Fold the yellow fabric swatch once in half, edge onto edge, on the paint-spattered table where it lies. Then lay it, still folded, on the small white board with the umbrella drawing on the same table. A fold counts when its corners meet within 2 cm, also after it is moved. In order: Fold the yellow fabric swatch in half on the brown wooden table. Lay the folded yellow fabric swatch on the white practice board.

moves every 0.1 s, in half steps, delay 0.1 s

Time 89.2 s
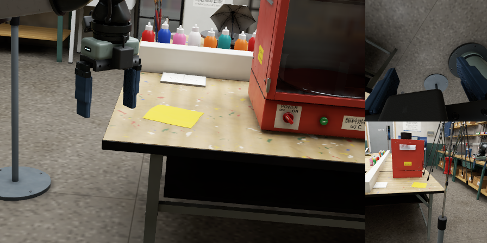C520 R470587496500600500428500430094e446536499

hold
R503502512
R508506532500496500494
R515510562500494500500
R521512587500492500493
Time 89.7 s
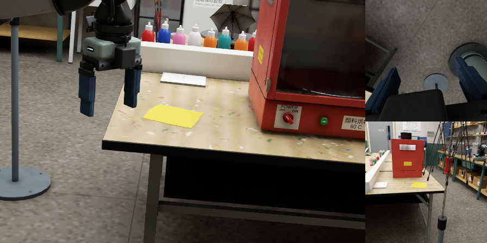C520 R471588500500600500429500429088e446536501

R525514605500490500500
R527516609500490500496
R527518612500490500500
R527518612500490500495
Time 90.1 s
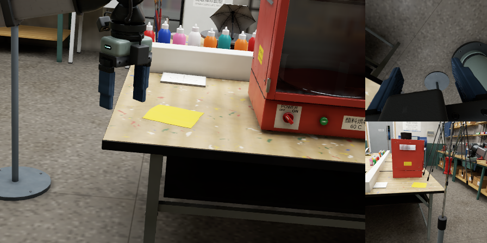C520 R476591521500600499434499425079e451539518

R528516615503488500500
R527516612503488500495
R528516615500490500500
R527516612500490500496
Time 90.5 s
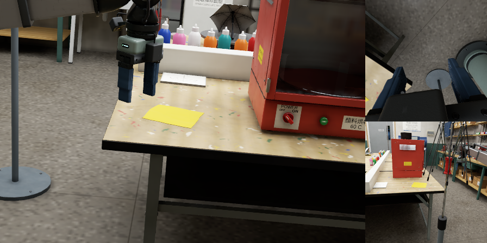C520 R481595544500600500440500420069e457542538

R528516615501488498500
R527518612503488500495
R527518612502490501500
R529516610500490500496
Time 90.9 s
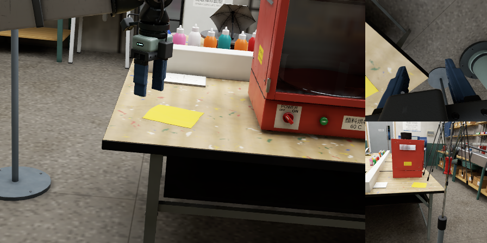C520 R487598567500600500447500415060e462545558

R527516612500490500500
R527516612501490498495
R526516611501490498500
R526516611500488500496
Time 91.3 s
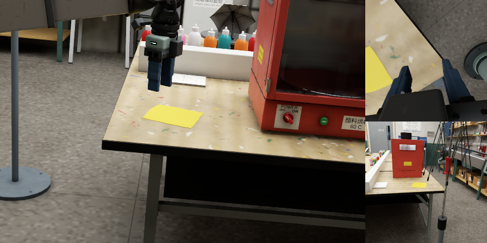C520 R493602590500600500453500412051e469547579

R528518615502488501500
R529516610502490501495
R526518614500490500500
R527518609500490500495
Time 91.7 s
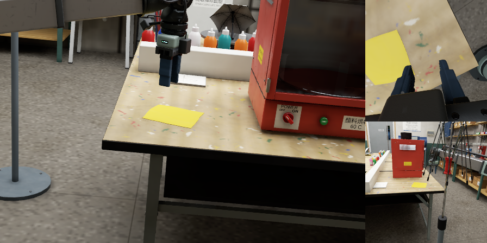C520 R498605613500600500460500408042e475550600

R527524609501490498500
R527528609503490500500
R525536605502490501500
R526544608
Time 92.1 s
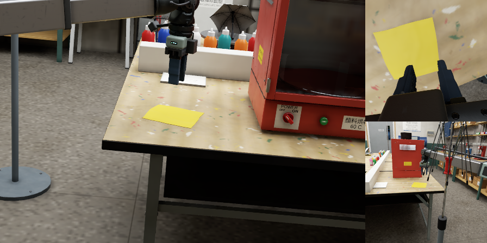C520 R504610636500600500467500406037e482554620

R524550599500498500500
R522554593
R518552575
R513538553
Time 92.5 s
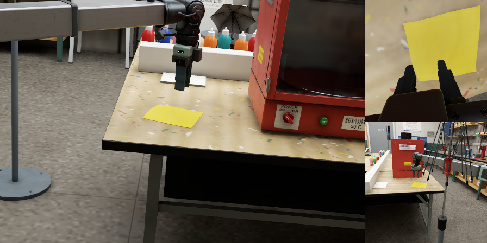C520 R509621655500600500468500405037e488563640

R508524532
hold
hold
hold
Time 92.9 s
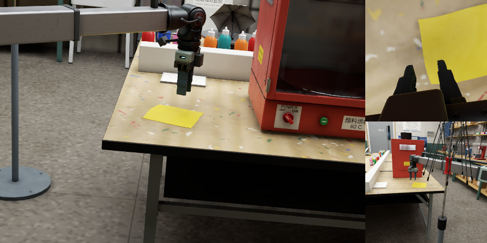C520 R510625661500600500468500405037e490568647

R500502500
R500514500
R500528500
R501542498
R501548498
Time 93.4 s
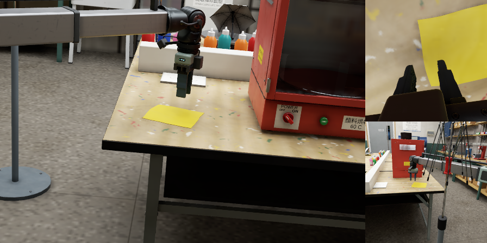C520 R510628661500600500468500405037e490571647

R501544498
R500532500
R500524500
R500520500
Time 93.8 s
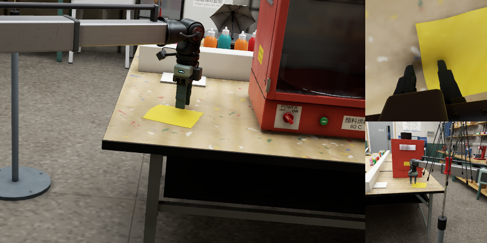C520 R510636661500600500468500405037e490578647

R500512500
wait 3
R500506500500500500463
hold
R500504500
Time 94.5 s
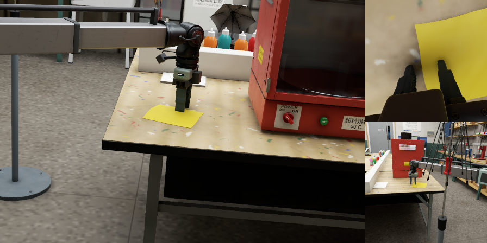C520 R510638661500600499468499405037e490580647

hold
hold
hold
hold
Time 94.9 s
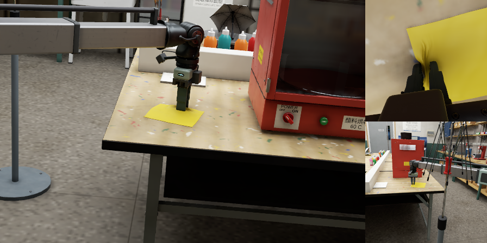C520 R510638661500600499468499405014e490580647

hold
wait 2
R498502499
R496488495504500498500
R496470489507500498500
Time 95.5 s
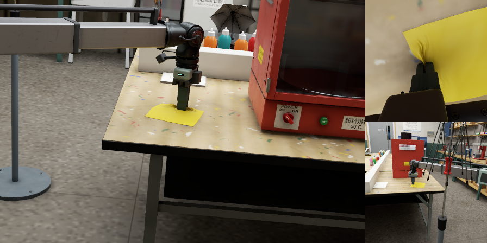C520 R510638661500600500468500405002e490580647

R493452480507500498500
R492444471510500497500
R488444460516500495500
R485450453520500493500
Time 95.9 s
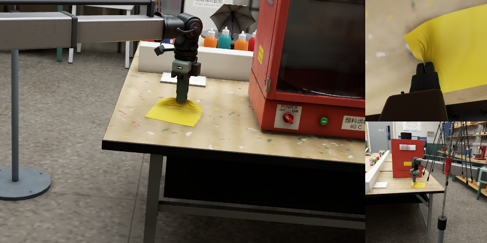C520 R509629657502600505468505405002e487572640

R485458458518500493500
R489470469514500495500
R495486484
hold
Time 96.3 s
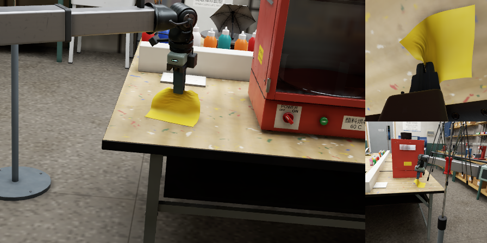C520 R506621649506598517469518407002e481565626

R500500500
hold
hold
hold
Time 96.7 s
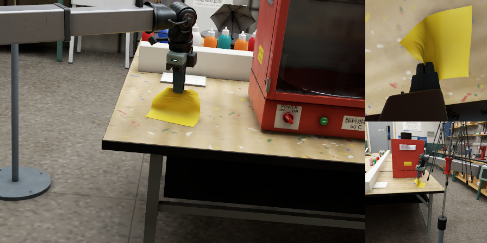C520 R506620648506598518469519407002e481565625

hold
R494506485507500498500
R489514469511500496500
R484526452516500495500
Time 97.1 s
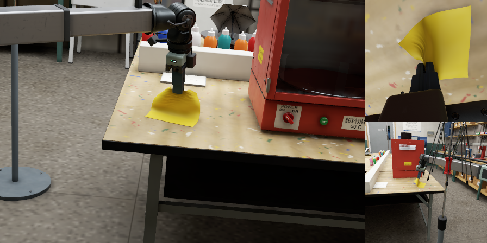C520 R505621646507598520469521407002e481565624

R483536449518500493500
R486542456516500495500
R489544469511500496500
R494544478507500498500
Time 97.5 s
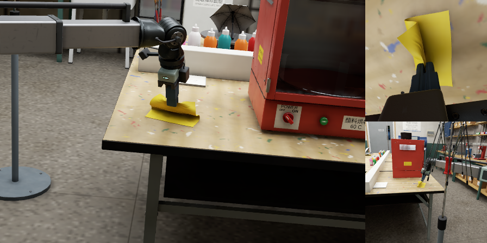C520 R502627638510595530470532410002e474573609

R495536486504500498500
R499520494503500500500
hold
hold
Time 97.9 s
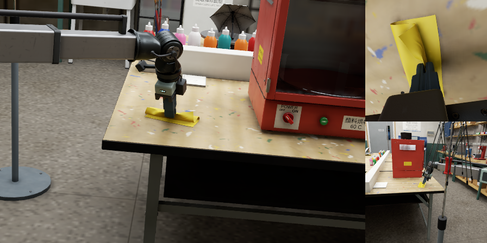C520 R501635635511593534470536411002e473580604

R498500499
hold
hold
hold
R500500500500500500524
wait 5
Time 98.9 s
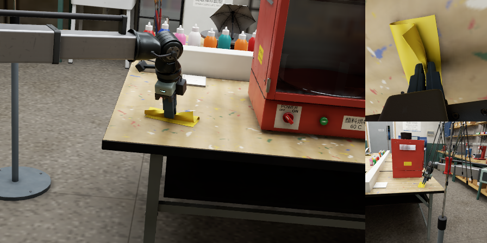C520 R501635634511594534470535411011e473580604

hold
hold
R501496498497500500500
R499488494493500502500
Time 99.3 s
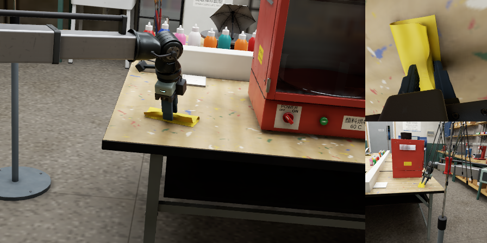C520 R501635634511594534470535411026e473580604

R498482493486500505506
R496476495482500507500
R498476499480500507510
R502476501478500506500
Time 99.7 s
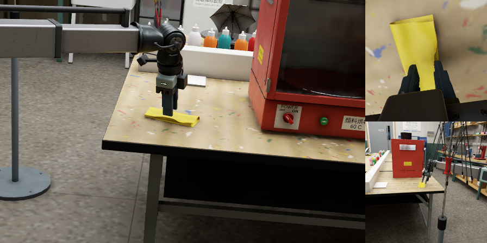C520 R501631633508597524469526408026e474576607

R502478507474500508514
R503480510473502509500
R505482514475500509500
R504486511482500507500
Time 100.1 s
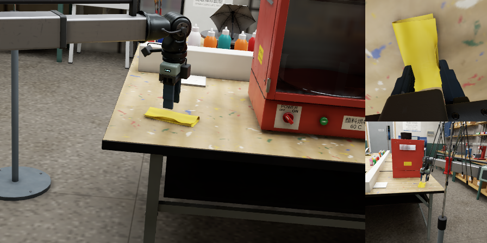C520 R501627634503600509468509406042e478570617

R502492507489500504500
hold
R500500500500500500503
hold
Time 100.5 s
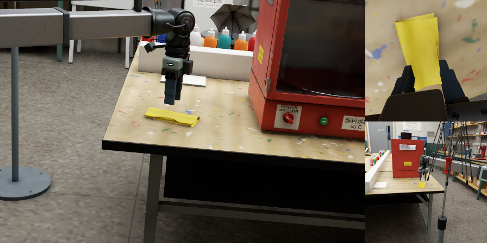C520 R502625636500600500468500405042e480568623

hold
hold
hold
hold
R498518499501500498500
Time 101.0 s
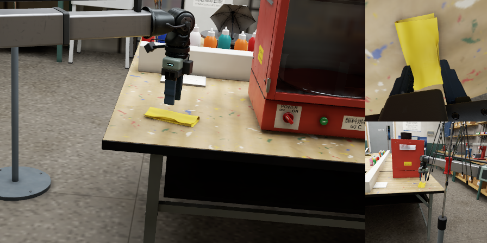C520 R502625636500600500468500405045e480568623

R498536496504502498500
R498544493506502499500
R499542494506502499500
R500538497
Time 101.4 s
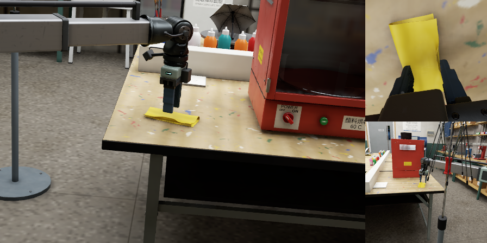C520 R501632635501600503467503406045e479573621

R500530500501500498500
R502524501
R500522503500500500494
R502514504
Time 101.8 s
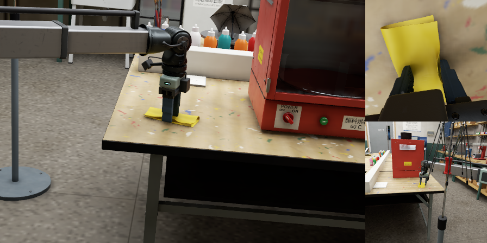C520 R501638635502600504467504406045e479579620

R504510508
R504510511
R503510512
R503510512
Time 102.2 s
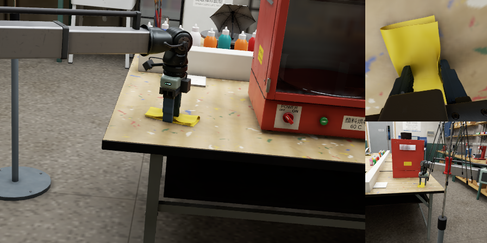C520 R502638636501600503467503406045e480580622

R505510514
R505510514
R503510512
R501510508503500500494
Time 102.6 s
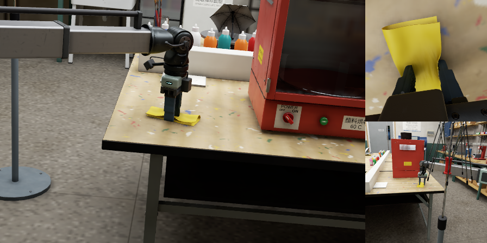C520 R503638638501600503467503406039e481580623

hold
R500510503503500500494
hold
R500510503501500498494
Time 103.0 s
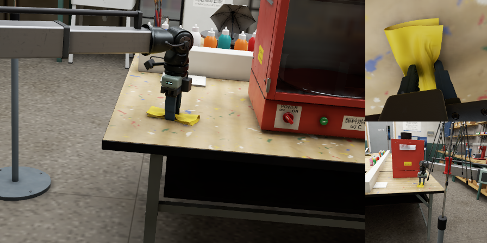C520 R503638639501600503467504406028e481580624

hold
R500510503502498501494
R500510503502498501500
R500508503500500500494
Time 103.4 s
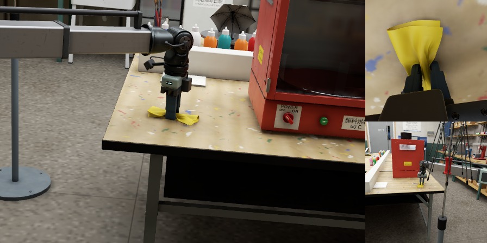C520 R503638639501600504467504406017e481580624

hold
R500508503500500500496
hold
R502508501502500501497
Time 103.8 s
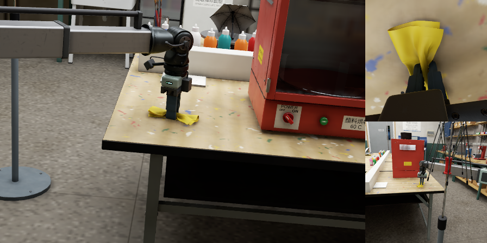C520 R503638639501600503467504406010e481580624

R500506500
R500492500500500500497
R500474503497500500497
R500452503497500500497
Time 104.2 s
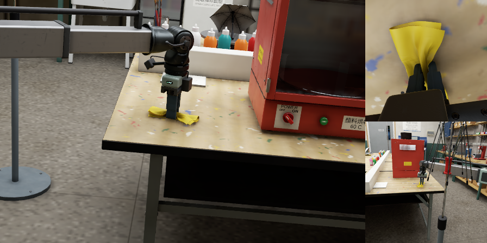C520 R503637639501600503467504406009e481579624

R500438500496500502500
R498442499496500502500
R500458500
R500478500497500500500
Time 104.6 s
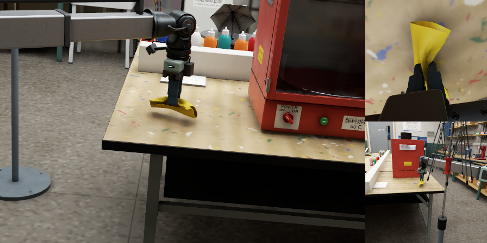C520 R503626639500600501467501406009e481570625

hold
hold
hold
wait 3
R499498504
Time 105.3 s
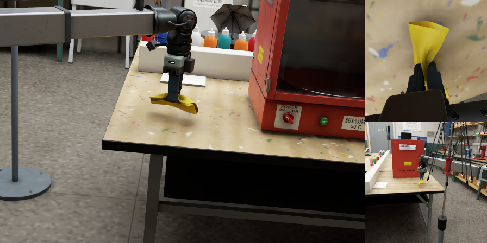C520 R503624639500600500467500406009e482567626

R501494521501498498500
R504488544
R506484570501496496500
R508482592499496494500
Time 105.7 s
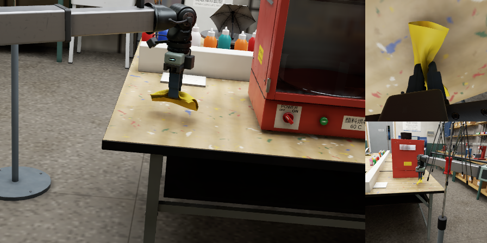C520 R503622645501600500468500405009e482566630

R508484607499494492500
R510488611500492490500
R509492616501490488500
R509492616501490488500
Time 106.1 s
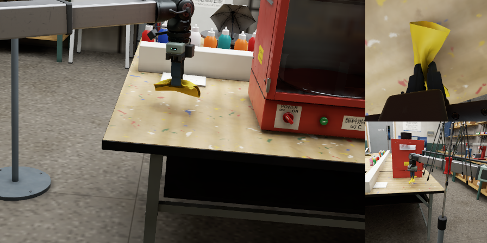C520 R505620666507600500472502404009e481563649

R508492617501490488500
R509492613500490490500
R509494613500492490500
R509496613500492487500
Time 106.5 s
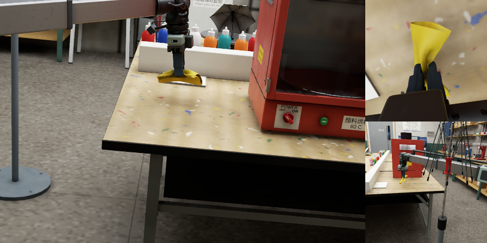C520 R507618690514599501480504402009e480562670

R509496613500490487500
R508496617500488487500
R509498613501490488500
R508500615501490488500
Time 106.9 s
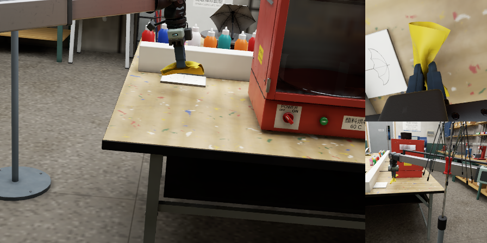C520 R509617713523597502487505401009e478562692

R510498609501490488500
R508498605501490488500
R506500578502494491500
R503500558500496493500
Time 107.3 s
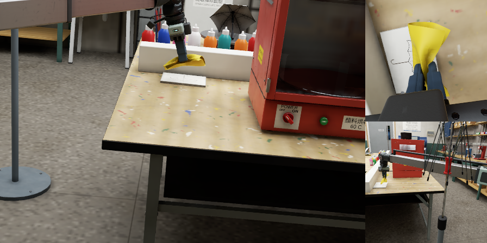C520 R510617735530595504494506400009e477563712

R503500525500498497500
R499500512
hold
hold
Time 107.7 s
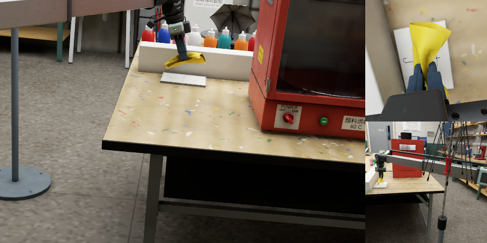C520 R511617740532595504495506400009e476564719

hold
hold
hold
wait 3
R500518500
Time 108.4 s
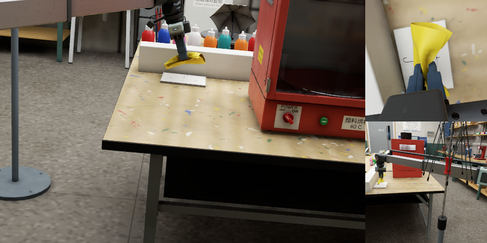C520 R511617740532595504495506400009e476563719

R500538497
R502552497498500499500
R504554495498500496500
R505552496496500495500
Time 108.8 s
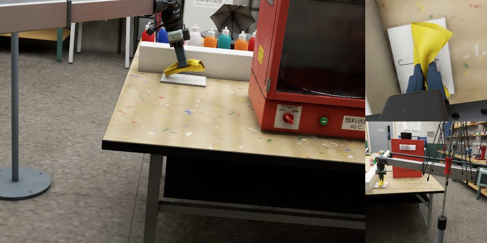C520 R511625740532595504495506400009e476569719

R504550495495500496500
R504542498497500498500
R503530500
R501516498
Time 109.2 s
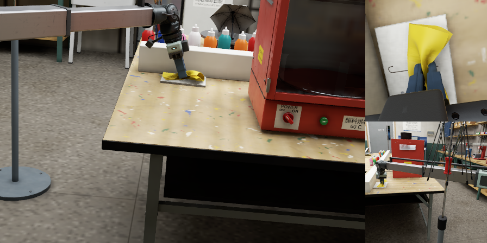C520 R512634739535594502495503400009e476579719

hold
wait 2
R501506498498500499531
hold
hold
